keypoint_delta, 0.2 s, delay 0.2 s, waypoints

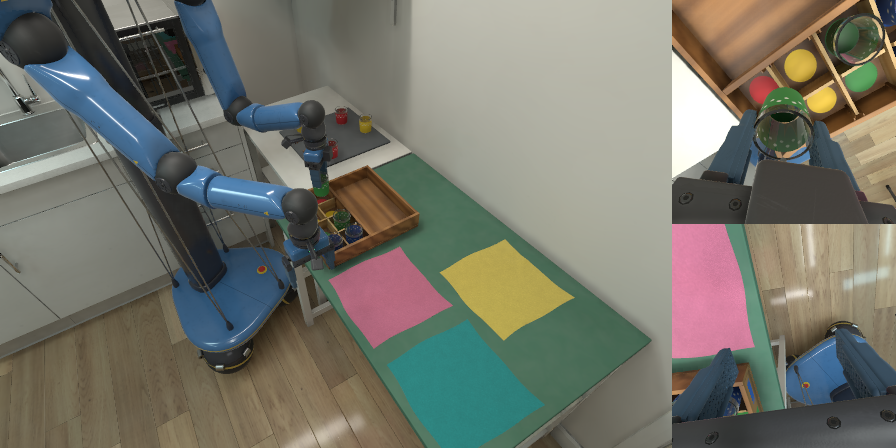R -112 759 580, 0 100 0, -86 0 -51, 94. L -103 761 955, 0 100 1, -27 1 -96, 53. Base. Camera 920, -5 71 70, 100 7 0

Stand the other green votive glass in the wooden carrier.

R500500500501500499499500501 L501499418501500502498501493 B500500500
